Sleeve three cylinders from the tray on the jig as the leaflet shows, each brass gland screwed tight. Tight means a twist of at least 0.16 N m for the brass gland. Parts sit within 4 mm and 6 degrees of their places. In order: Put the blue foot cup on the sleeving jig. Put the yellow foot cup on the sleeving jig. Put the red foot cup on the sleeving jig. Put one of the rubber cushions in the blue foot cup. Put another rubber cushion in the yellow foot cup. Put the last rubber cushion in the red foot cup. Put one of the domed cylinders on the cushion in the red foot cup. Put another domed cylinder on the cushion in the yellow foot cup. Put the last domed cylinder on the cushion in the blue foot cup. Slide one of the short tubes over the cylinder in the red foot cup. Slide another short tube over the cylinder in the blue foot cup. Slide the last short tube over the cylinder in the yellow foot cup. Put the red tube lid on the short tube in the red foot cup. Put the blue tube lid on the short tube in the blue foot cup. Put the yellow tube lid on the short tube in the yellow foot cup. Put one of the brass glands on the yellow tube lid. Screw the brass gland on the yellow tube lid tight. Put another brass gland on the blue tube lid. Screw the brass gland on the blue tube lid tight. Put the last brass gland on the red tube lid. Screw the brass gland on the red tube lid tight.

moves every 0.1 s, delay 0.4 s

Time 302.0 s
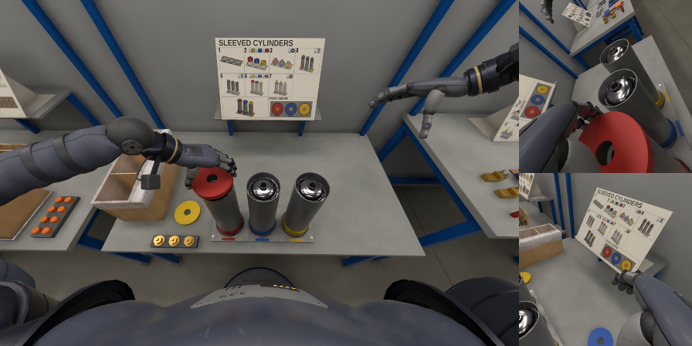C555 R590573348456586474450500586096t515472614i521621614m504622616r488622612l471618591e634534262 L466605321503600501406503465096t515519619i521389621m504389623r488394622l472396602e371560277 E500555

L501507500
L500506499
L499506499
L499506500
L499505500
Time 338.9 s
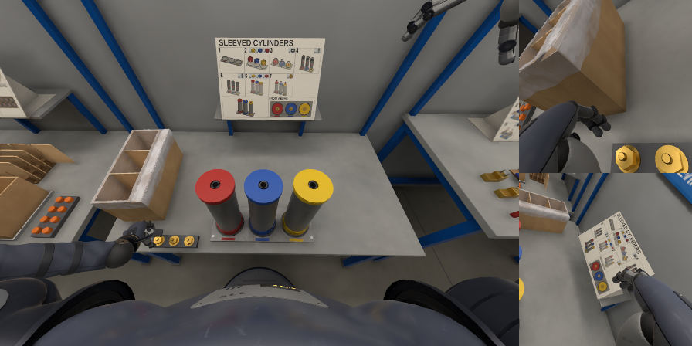C555 R590532348500600499429500570096t515468611i521624612m504625612r488626609l470621588e630525269 L391679301499600499548500412058t515489625i523415626m506416626r490460566l479461559e364564256 E500555

Lt500491499i500505500m500506499r500500498l500500499
L500501500t500497500i500502500m500502500r500500499l499500500
L501508500500498500500t500500499i500499500m500499500
L501516500500497500500t500504500i500498500r500500501l500500501
L501519500m500498500
L500518500t500501500
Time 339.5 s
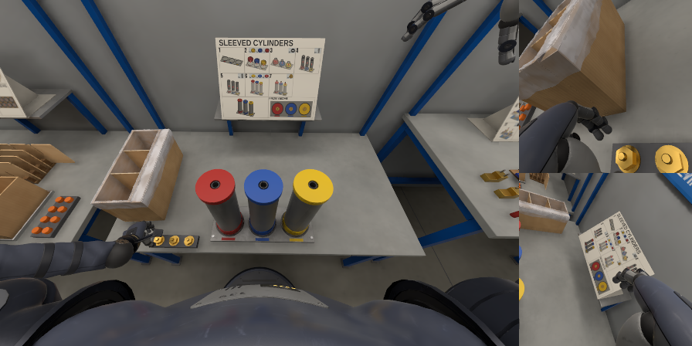C555 R590532348500600499429500570096t515468611i521624612m504625612r488626609l470621588e630525269 L391679301499600499548500412045t515483624i524422626m506423625r490460565l479461559e364564256 E500555

L500515500
L500511500
L500507499
hold
hold
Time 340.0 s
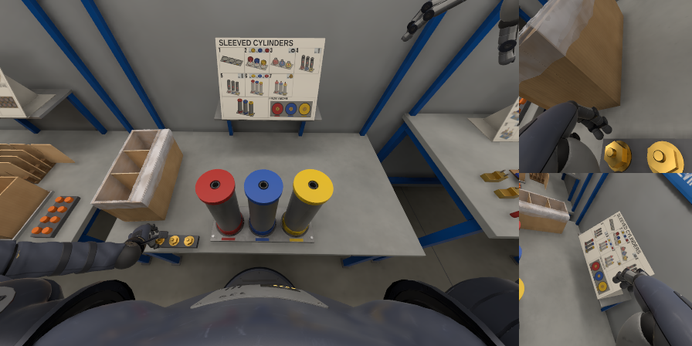C555 R590532348500600499429500570096t515468611i521624612m504625612r488626609l470621588e630525269 L391687301500600499551500414050t515486624i524421626m506421625r490460566l479461560e366570260 E500555

hold
Lt500495500i500505500m500505500
hold
Lt500495500i500506500m500505500
Lt500496500i500506500m500505500
Lt500496500i500506500m500505500
Li500506500m500505500
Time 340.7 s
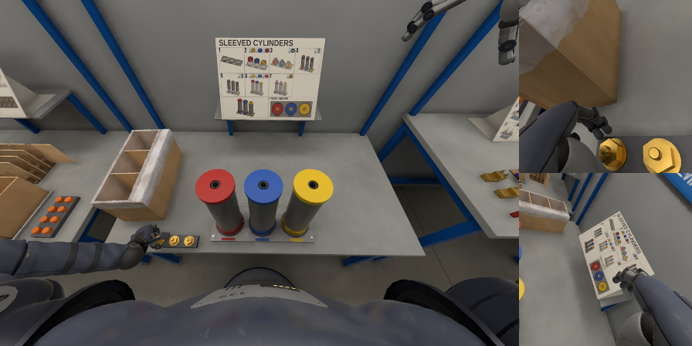C555 R590532348500600499429500570096t515468611i521624612m504625612r488626609l470621588e630525269 L391690301500600499551500414045t515484624i524423626m506423625r490460566l479461560e368573262 E500555

Lt500496500i500506500m500505500
Lt500496500i500506500m500505500
Lt500501500i500501499m500505500
Lt500496499i500504499m500502499
Lt501487497i499507498m500504498r500500498l500499498
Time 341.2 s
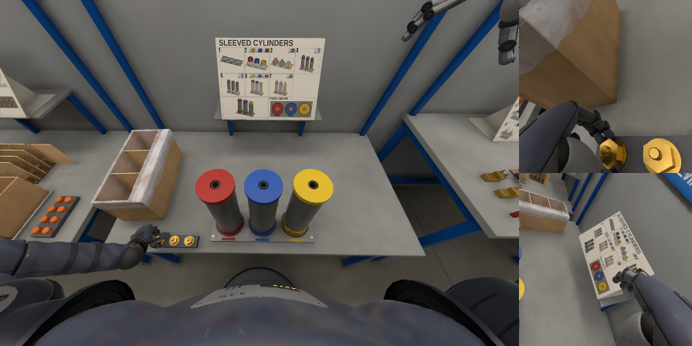C555 R590532348500600499429500570096t515468611i521624612m504625612r488626609l470621588e630525269 L391690301499600499551500414032t515478624i524431626m506430625r490460566l479461560e368573262 E500555

Lt502479494i498510497m499507496r500500497l501500497
L500495500t502477494i498511497m499509496l501500497
L500486500i498512496m500509496r500500497l501499497
L500474500m500509497r500500497l501499497
L501463500501501500500
L506457502501502500500r500500497l500500498
L515455505500502500500
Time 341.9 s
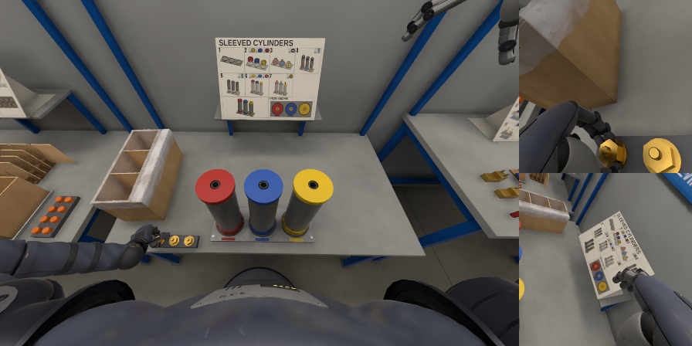C555 R590532348500600499429500570096t515468611i521624612m504625612r488626609l470621588e630525269 L391688301499600499551500414026t515476624i524434626m506434625r490460563l479461557e367571260 E500555

L523454508500502500500r500499497l500500498
L528456510500503500500
L530459512500503500500
L532461514500503500500r500499498l500499499
L532463517500504500500
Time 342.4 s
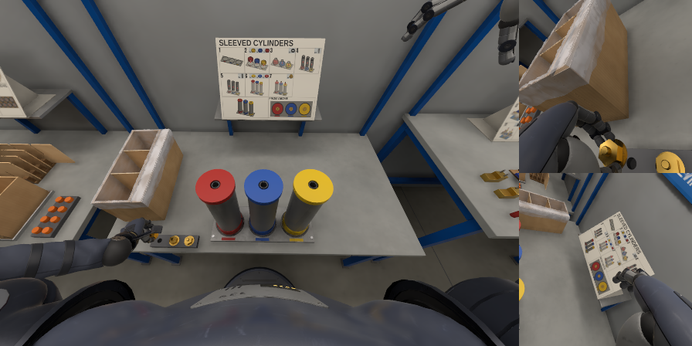C555 R590532348500600500429500570096t515468611i521624612m504625612r488626609l470621588e630525269 L394669302499600500549501413026t515476624i524435625m506434625r490460560l479460554e363560252 E500555

L531464522500504499500e503498520
L530466526500504499500r499499499l500499499e505499526
L529467530500505500500
L528469532499505500500
L527470535500504500500
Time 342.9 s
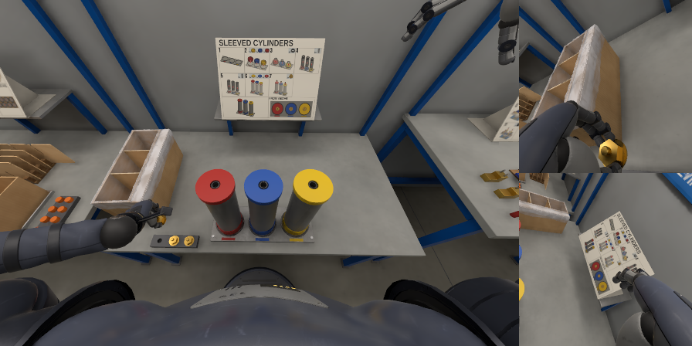C555 R590532348500600499429500570096t515468611i521624612m504625612r488626609l470621588e630525269 L411646309499600500543501410026t515476624i524435625m506434625r490459557l479459552e362557251 E500555

L526471536500505500500
L525472537500505500500
L525473538500505500500
L525473538501505500500e518488534
L526473537501505500500e520487533
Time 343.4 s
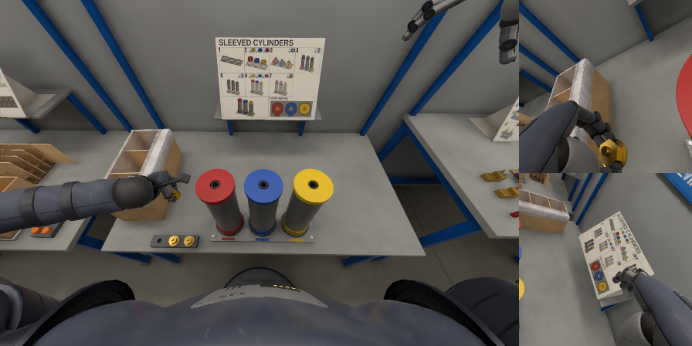C555 R590532348500600500429500570096t515468611i521624612m504625612r488626609l470621588e630525269 L428627328499600500535500406026t515476624i524435625m506434625r490458556l478458551e368556272 E500555

L527472535500506500500
L530471531500506499500
L534469526501505499500
L538469516501505500500
L540470504501505500500e526485524
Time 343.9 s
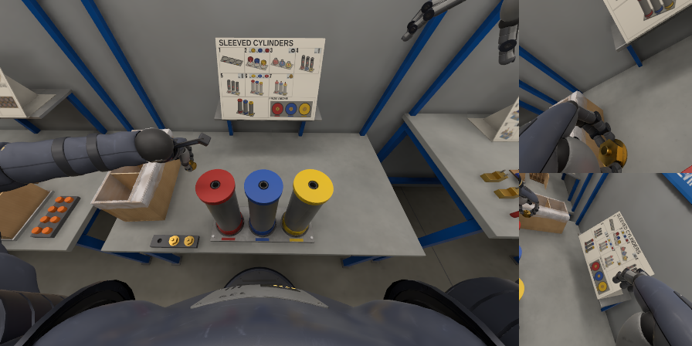C555 R590532348500600500429500570096t515468611i521624612m504625612r488626609l470621588e630525269 L441613347499600500526500404026t515476624i524435625m506434625r490458556l478458551e376552287 E500555

L541473490500505500500e524485520
L539477476500504500500e521485516
L535481467
L533483462500501500500
L532486461500502500500
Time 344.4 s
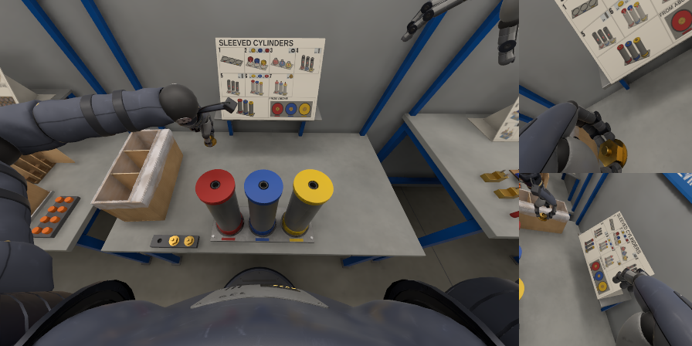C555 R590533348500600499429500570096t515468611i521624612m504625612r488626609l470621588e630525269 L463596357500600500515500401026t515476624i524435625m506434625r490458556l478458551e392544304 E500555

L531488462
L526494467499501500500
L519501476499501500500e520494509
L511505486500501499500e512498505
L504503494
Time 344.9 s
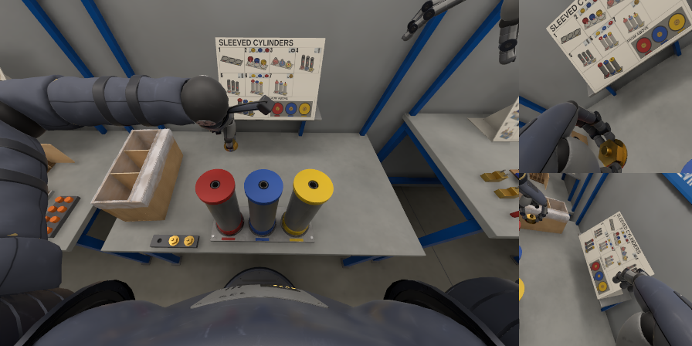C555 R590532348500600499429500570096t515468611i521624612m504625612r488626609l470621588e630525269 L482586338500600501511501401026t515476624i524435625m506434625r490458556l478458551e406538313 E500555

L500501498499501500500
hold
hold
B500500497
B500500487
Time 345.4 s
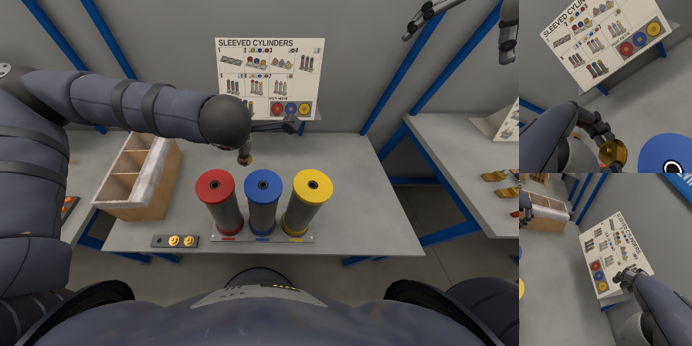C555 R590532348500600499429500570096t515468611i521624612m504625612r488626609l470621588e629525269 L490586329500600501509501400026t515476624i524435625m506434625r490458556l478458551e411537315 E500555

B500500473
R502500499 L501499500 B500500458
R503500498 B500500446
L503499499 B500500437
R502500498 B500500432
